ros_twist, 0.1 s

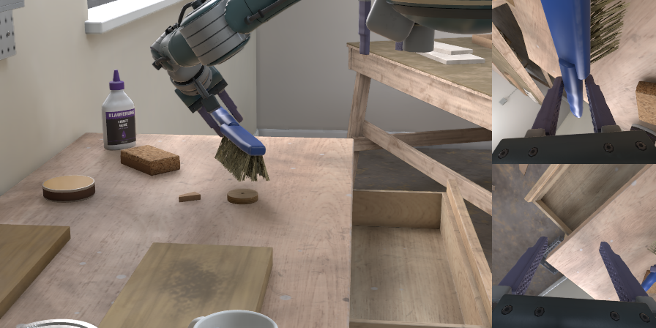R 295 -105 235, 0 0 -100, 0 100 0, 80. L 415 169 100, 30 -65 -70, 27 76 -60, 32. Camera -856 972 449, 80 -53 -27, -55 -83 -1

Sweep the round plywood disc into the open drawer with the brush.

right_twist: {linear: {x: 0.000, y: 0.000, z: 0.000}, angular: {x: 0.00, y: 0.00, z: 0.00}}
right_gripper: {position: 0.080}
left_twist: {linear: {x: -0.042, y: 0.058, z: -0.002}, angular: {x: 0.03, y: -0.03, z: -0.71}}
left_gripper: {position: 0.000}
